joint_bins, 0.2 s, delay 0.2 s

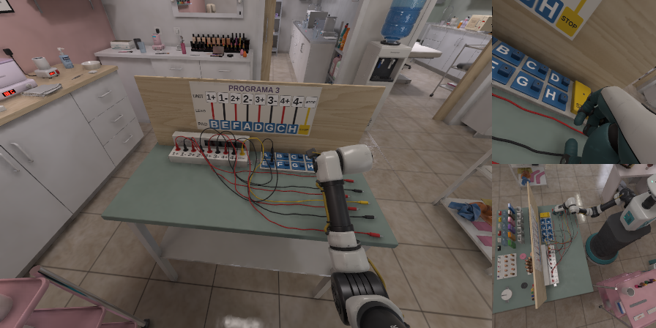R joints 37 15 98 -1 -85 21, 605 -362 77, 13 -3 -99, 91 -39 13, 10, tips 17 29 107, 18 65 107, 7 43 75, -10 40 66, -22 40 59. Torso joints 244. Base. Head -6 35. Camera 142 -13 567, 74 -8 -67, -10 -99 1

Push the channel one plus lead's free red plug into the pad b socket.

119 134 128 124 131 106 27 128 128 128 128 128 128 128 128 128 128 128 128 128 128 128 128 128 128 128 128 128
